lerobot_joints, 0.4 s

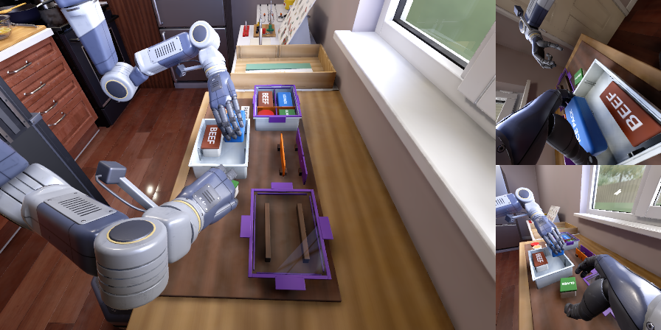R joints 9 16 19 87 57 -106 -44, 423 -153 146, -25 56 -79, 74 64 21, 61, tips 15 9 125, 24 85 125, 6 85 126, -10 40 66, -21 39 60. L joints 24 9 -21 100 41 -88 -95, 454 123 113, 40 0 -91, 1 100 0, 96, tips 14 17 120, 21 -114 119, 4 -111 123, -12 -111 119, -28 -106 101. Torso joints 731. Base. Camera 529 -445 513, -4 70 -71, 100 3 -3
{"right_j1.pos": 8.7, "right_j2.pos": 15.7, "right_j3.pos": 18.5, "right_j4.pos": 86.8, "right_j5.pos": 56.7, "right_j6.pos": -105.6, "right_j7.pos": -43.9, "right_grip.pos": 64, "right_thumb_x.pos": 15.2, "right_thumb_y.pos": 8.8, "right_thumb_z.pos": 124.6, "right_index_x.pos": 23.6, "right_index_y.pos": 85.0, "right_index_z.pos": 125.3, "right_middle_x.pos": 6.1, "right_middle_y.pos": 85.1, "right_middle_z.pos": 125.6, "right_ring_x.pos": -9.8, "right_ring_y.pos": 40.2, "right_ring_z.pos": 65.9, "right_little_x.pos": -21.0, "right_little_y.pos": 38.9, "right_little_z.pos": 59.5, "left_j1.pos": 23.9, "left_j2.pos": 9.5, "left_j3.pos": -21.1, "left_j4.pos": 100.3, "left_j5.pos": 41.4, "left_j6.pos": -87.5, "left_j7.pos": -94.8, "left_grip.pos": 100, "left_thumb_x.pos": 14.4, "left_thumb_y.pos": 16.7, "left_thumb_z.pos": 120.3, "left_index_x.pos": 21.1, "left_index_y.pos": -113.9, "left_index_z.pos": 119.3, "left_middle_x.pos": 4.0, "left_middle_y.pos": -111.3, "left_middle_z.pos": 122.5, "left_ring_x.pos": -12.1, "left_ring_y.pos": -110.8, "left_ring_z.pos": 119.2, "left_little_x.pos": -28.0, "left_little_y.pos": -106.1, "left_little_z.pos": 101.1, "t1.pos": 730.9, "forward.pos": 0.0, "left.pos": 0.0, "turn_left.pos": 0.0}

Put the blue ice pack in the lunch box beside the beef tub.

{"right_j1.pos": 8.7, "right_j2.pos": 15.6, "right_j3.pos": 18.6, "right_j4.pos": 86.9, "right_j5.pos": 56.7, "right_j6.pos": -105.6, "right_j7.pos": -43.9, "right_grip.pos": 63, "right_thumb_x.pos": 15.3, "right_thumb_y.pos": 8.7, "right_thumb_z.pos": 124.5, "right_index_x.pos": 23.6, "right_index_y.pos": 84.6, "right_index_z.pos": 125.4, "right_middle_x.pos": 6.1, "right_middle_y.pos": 85.0, "right_middle_z.pos": 125.7, "right_ring_x.pos": -9.8, "right_ring_y.pos": 40.2, "right_ring_z.pos": 65.7, "right_little_x.pos": -21.5, "right_little_y.pos": 38.9, "right_little_z.pos": 59.0, "left_j1.pos": 23.4, "left_j2.pos": 8.3, "left_j3.pos": -21.4, "left_j4.pos": 99.3, "left_j5.pos": 39.7, "left_j6.pos": -85.8, "left_j7.pos": -94.9, "left_grip.pos": 100, "left_thumb_x.pos": 11.4, "left_thumb_y.pos": 8.7, "left_thumb_z.pos": 121.3, "left_index_x.pos": 20.8, "left_index_y.pos": -104.8, "left_index_z.pos": 122.9, "left_middle_x.pos": 5.0, "left_middle_y.pos": -106.3, "left_middle_z.pos": 123.5, "left_ring_x.pos": -12.5, "left_ring_y.pos": -105.9, "left_ring_z.pos": 120.6, "left_little_x.pos": -27.9, "left_little_y.pos": -106.1, "left_little_z.pos": 101.2, "t1.pos": 731.0, "forward.pos": 0.1, "left.pos": 0.0, "turn_left.pos": 0.0}
